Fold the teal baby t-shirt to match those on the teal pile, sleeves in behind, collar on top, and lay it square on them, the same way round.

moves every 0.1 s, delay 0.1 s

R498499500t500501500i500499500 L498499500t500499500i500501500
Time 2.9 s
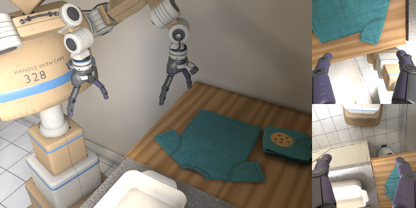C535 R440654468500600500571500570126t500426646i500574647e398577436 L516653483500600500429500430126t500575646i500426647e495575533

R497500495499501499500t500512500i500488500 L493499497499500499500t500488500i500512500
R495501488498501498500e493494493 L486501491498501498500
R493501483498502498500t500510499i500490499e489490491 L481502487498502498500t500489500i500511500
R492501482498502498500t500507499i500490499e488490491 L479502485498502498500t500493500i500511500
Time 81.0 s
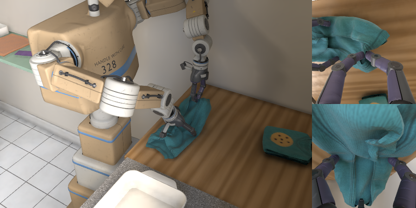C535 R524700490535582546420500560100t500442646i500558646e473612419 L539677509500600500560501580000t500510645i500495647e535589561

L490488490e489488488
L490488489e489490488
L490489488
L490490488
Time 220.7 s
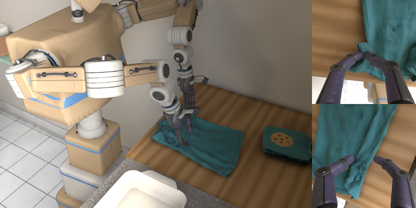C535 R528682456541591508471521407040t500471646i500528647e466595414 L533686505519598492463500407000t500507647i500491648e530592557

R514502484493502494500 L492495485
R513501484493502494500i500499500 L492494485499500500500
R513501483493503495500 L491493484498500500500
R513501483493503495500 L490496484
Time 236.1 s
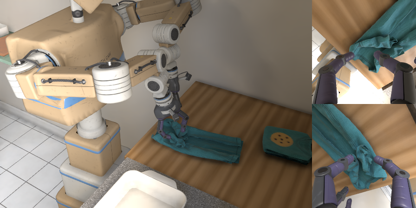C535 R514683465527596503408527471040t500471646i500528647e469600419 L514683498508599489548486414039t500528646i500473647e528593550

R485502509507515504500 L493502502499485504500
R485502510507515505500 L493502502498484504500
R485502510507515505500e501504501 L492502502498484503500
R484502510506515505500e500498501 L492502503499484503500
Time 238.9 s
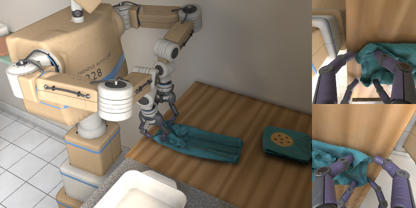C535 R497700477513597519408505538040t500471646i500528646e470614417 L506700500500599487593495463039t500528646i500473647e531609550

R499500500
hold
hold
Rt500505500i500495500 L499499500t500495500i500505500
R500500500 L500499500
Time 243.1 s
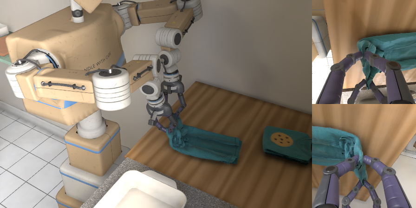C535 R509686472524596515409517537001t500486645i500503647e469604416 L518686495511598483591483463000t500508646i500492648e530598552

R511490494498500496500 L511491495498500496500
R513493494499500496500 L512493494498500496500
R514496494499500496500 L514496494499500496500
R515497493498501496500 L516497494499500496500
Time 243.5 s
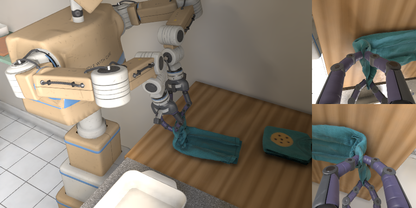C535 R515683469529595513410523537001t500486645i500503646e469603416 L524683493517597480590477464000t500508646i500493648e530597552

R515497493498500496500 L516497493498500496500
R515497493499500496500 L515497494498500496500
R515497492499500496500 L515497494499500497500
R515497493498500496500e501497504 L515497493499500497500
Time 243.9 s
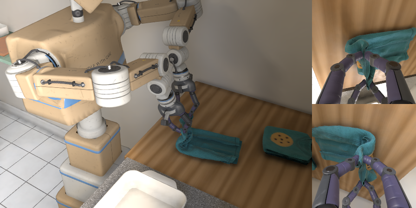C535 R523682465535593510411529536001t500486645i500503646e469603416 L532682489522595478589472464000t500508646i500493647e530597552

R516497493498500496500 L515497493498500496500
R516496493499500496500 L515497494498500496500
R515497493499500496500 L515497494498500496500e499498498
R515499493498500496500 L515498493498500496500
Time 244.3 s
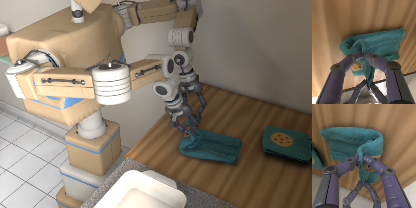C535 R530682463539592509413534535001t500486645i500503646e469602417 L539682487526594476588467465000t500508646i500493647e530597552

R515500493498500496500 L515499493499500496500
R515500493499500496500 L516501493499500496500
R515500493499500496500 L516501493498500495500
R515501493498500496500 L515501493498500495500
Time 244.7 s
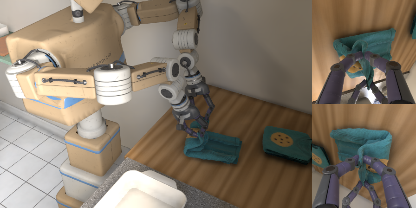C535 R537682459544590507415539534001t500486645i500503646e470603418 L546682483532591474585461466000t500508646i500493647e529598551

R515501494498500495500 L515500494498500496500
R515500494499500495500 L515500494498500496500
R514500494499501496500 L515500494498500496500
R508500496 L509500496
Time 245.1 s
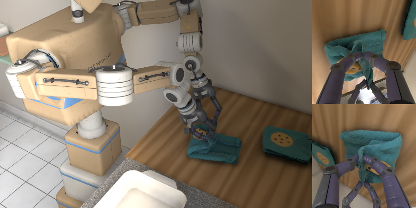C535 R544683457549587505417545534001t500486646i500503646e471605420 L553683480536589472583455467000t500508646i500493647e530600550

R502499498499500499500
hold
hold
hold
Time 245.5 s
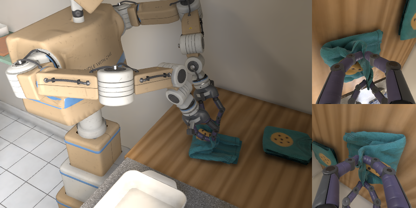C535 R545683456549587504417545534001t500486646i500503646e471605420 L554683480537589472583455467000t500508646i500493647e530600550

R504501498500500498500 L504501498500500498500
R509503496499500497500 L509503496499500497500
R511504494499500497500 L511504495499500497500
R512503494499500497500 L513503495499500497500
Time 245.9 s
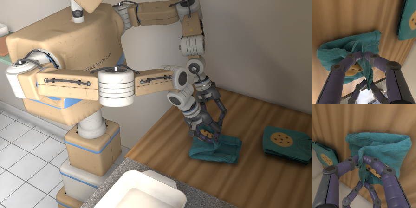C535 R549685455552585503419548533001t500486646i500503646e471607421 L558685479540587471581452467000t500508646i500493647e530602548

R512504494499500497500 L512503495499500497500
R511503495499500497500 L511503496499500497500
R511503495499500497500 L511503495498500497500
R511504495499500497500 L512504495498500497500
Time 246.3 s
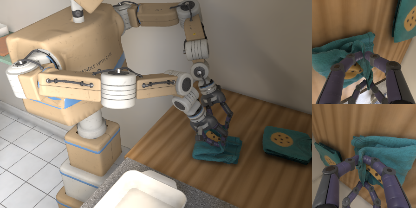C535 R554687452555583502421552532001t500486646i500503646e472609422 L564687476543585470579448468000t500508646i500493647e530604547

R509505495499500497500 L510505496
R507504496499500497500 L508505497499500498500
R506504496499500498500 L507504497499500498500
R507505496499500498500 L507504497499500498500
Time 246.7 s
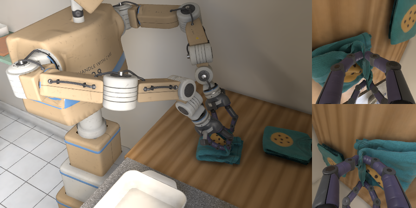C535 R559689450558582501422554532001t500486646i500503646e473612424 L568689474545583468578446469000t500508646i500493647e530607546

R507505496499500498500 L507505497499500498500
R506505497499500498500 L507505498500500498500
R506505497500500498500 L507505497500500498500
R506504497500500498500 L506505497499500498500
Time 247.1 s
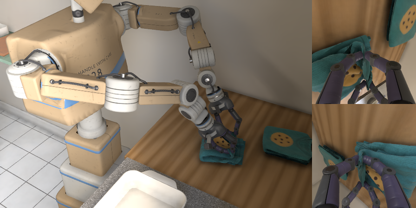C535 R562692449559580500424556531001t500486646i500503646e474615426 L572692473547582468577444469000t500508646i500493647e529610544

R503502498
hold
hold
hold
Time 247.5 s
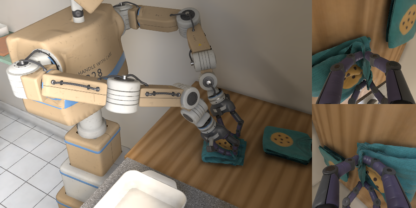C535 R564693448560580500424557531001t500486646i500503646e474616427 L573693473548581467576443469000t500508646i500493647e529611544

R498499499499500499500 L501499500500500499500
R497500499 L504500499
L504501499
R497500499500500499500 L504501499500500499500
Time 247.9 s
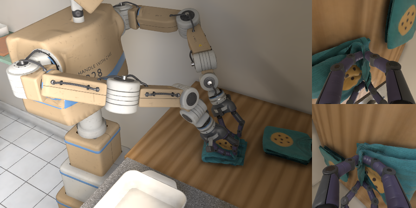C535 R563693448561579500424558530001t500486646i500503646e474617426 L575693472548581467576442469000t500508646i500493647e529612543

L504500499
R497500499 L504500499499500499500
hold
hold
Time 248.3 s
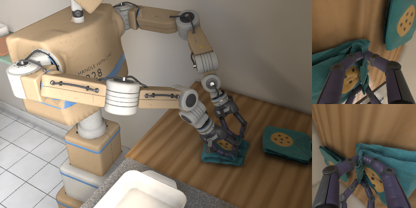C535 R563694448561579500425559530001t500486646i500503646e473617425 L577694472549580467575441470000t500508646i500493647e529613543

hold
hold
hold
L499498501
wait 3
R500499500500500499500t500532481i500458465 L500498500t500467478i500544464
R502499499t500521489i500473480 L502498499500500499500t500480488i500530479
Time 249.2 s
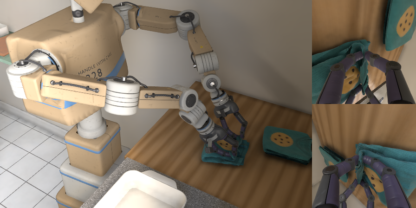C535 R563694448562579500425559530001t500486646i500503646e473617426 L577694472549580467575441470000t500508646i500493647e529613543

R502498498499500499500t500503498i500501496 L502498499t500501497i500503495
R502498498499500498500t500492500i500518500 L502498499500500498500t500514500i500486499
R502498498t500490501i500520501 L502498499t500516501i500483500
R502498498t500489501i500520501 L502498499499500499500t500515502i500483502
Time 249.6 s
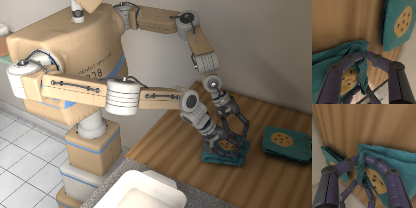C535 R565694447563578499426560530019t500480645i500516646e474618426 L579694471551579467574440470018t500519646i500484646e528613542

R502498499500500499500t500496501i500514501 L503498499499500499500t500505501i500492501
R502499499499500498500i500510500 L503498499i500499500
R503498498499500498500t500503500i500501500 L503498498499500498500t500498500
R504497498499500498500t500513495i500480494 L504497498499500497500i500501500
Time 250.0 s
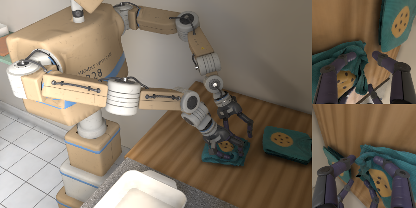C535 R567694446564576498427562529035t500476646i500528646e474618427 L580693470552578466573438470030t500524646i500477646e528614542

R505497498499500498500t500524490i500463485 L505496498
R506496497499500497500t500528486i500458478 L505496498499500498500
R505496497t500516493i500476489 L505497498499500498500
R504495497499500498500t500509497i500485495 L505496499499500498500
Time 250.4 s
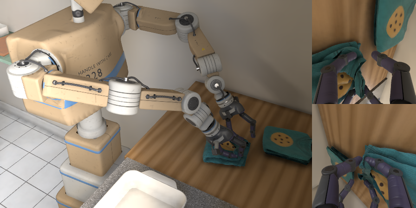C535 R570693445567575497429564529001t500490641i500508641e474619429 L584693469554576465571436471029t500523646i500477646e528614541

R502492498t500504500i500493499 L502492500499500498500
R499488498t500502500i500497500 L500488502
R497487498500501499500t500501501i500499501 L498487503
R497486498t500500501i500501502 L498486503
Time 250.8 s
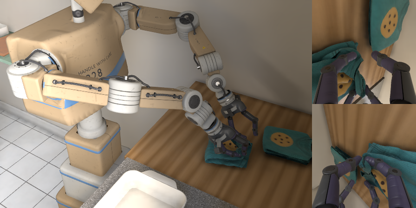C535 R571689444568573497430566529003t500488644i500508643e474617428 L585688469556575464570434472029t500523646i500477646e528612542

R497486497500500500500t500500501i500502502 L499486502
R497487497i500502501 L499487502
R497487498t500500501 L498487502
R497487498i500501501 L498487502
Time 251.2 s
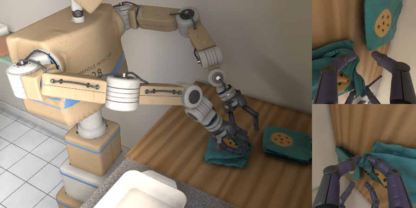C535 R571683443568573497430566528006t500488645i500511645e474614426 L585683470556575464570434472029t500523646i500477646e529609544

R497492499t500499501i500501501 L499492502
L499496501
R498498500
Rt500501500
hold
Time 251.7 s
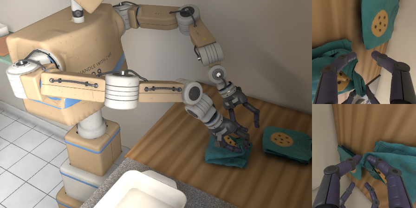C535 R571682442568574497430566528007t500488646i500512646e473613426 L585682470556575464570434472029t500523646i500477646e529608544

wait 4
R497504500
R496509500
R497511499
R497512499
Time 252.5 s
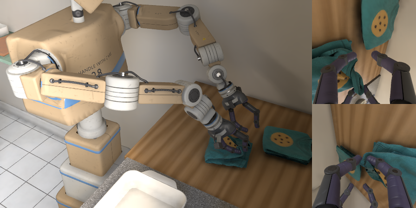C535 R570685442568574497430566528007t500488646i500512646e473615426 L585682470556575464570434472029t500523646i500477646e529608544

R497512500
R497511500
R497511500
R497511500
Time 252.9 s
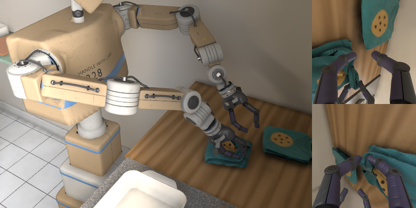C535 R570691442568574497430565528007t500488646i500512646e474618426 L585682470556575464570434472029t500523646i500477646e529608544

R497506500
R497501500
hold
hold
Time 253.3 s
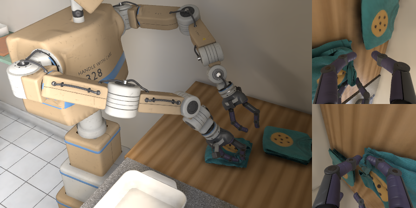C535 R570693442568574497430566528007t500488646i500512646e473620426 L585682470556575464570434472029t500523646i500477646e529608544

R499498500t500498500i500502500
R500497499t500490501i500510501
Rt500482501i500518501
R499497499t500481500i500519500
hold
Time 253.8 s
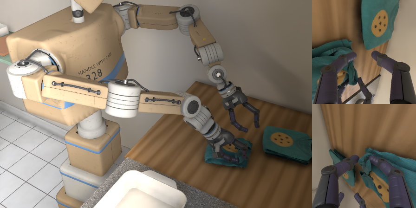C535 R570693442568574497430566528031t500475647i500523647e474620427 L585682470556575464570434472029t500523646i500477646e529608544

R500498500i500509499
R500498500i500507500
R500497500
R499497499
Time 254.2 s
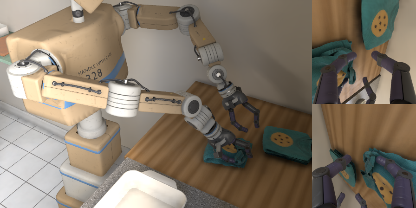C535 R571693442568574497430566528051t500466646i500533646e474620428 L585682470556575464570434472029t500523646i500477646e529608544

R499498499
Ri500502501
R498498500
Ri500501501
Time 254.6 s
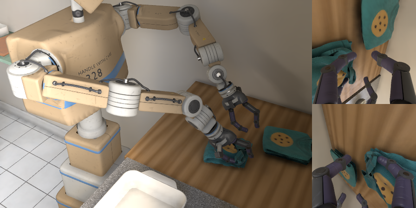C535 R572692441568574497430566528052t500466646i500535647e474620428 L585682470556575464570434472029t500523646i500477646e529608544

hold
Ri500499500
R498498500
R501497500500500499500
R503495501499500498500i500499500
R503494501499500497500
R504493501499500497500
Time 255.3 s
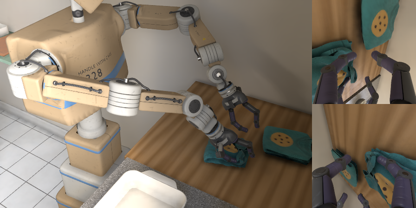C535 R573692441569573496431567528051t500466646i500534647e474620429 L585682470556575464570434472029t500523646i500477646e529608544

R504494501499500497500
R504494502
R504495500499500497500
R505496499498500496500
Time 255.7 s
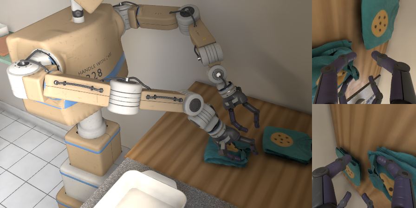C535 R576689442571570495433569527051t500466646i500534647e475621432 L585682470556575464570434472029t500523646i500477646e529608544

R507497498498500496500
R507498498499500496500
R507497498499500495500
R506496499498500496500
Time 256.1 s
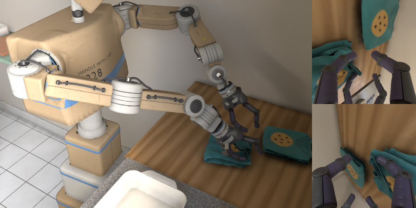C535 R580689441575566494438574525051t500466646i500534647e475624436 L585682470556575464570434472029t500523646i500477646e529608544

R505496499498500496500
R504495498499500496500
R499491497
R494486496499500498500
